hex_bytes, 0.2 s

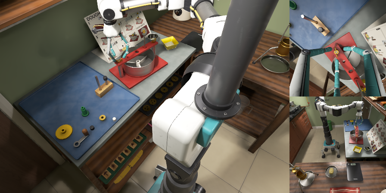R -181 676 831, 0 100 0, 37 0 93, 49, tips 0 -29 199, 26 15 200, -30 14 200. Base. Camera 1677, -4 78 63, 100 5 0

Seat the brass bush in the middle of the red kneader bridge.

7D86B37DA8038006C1BBE80080080080080080080C8017FB800800800
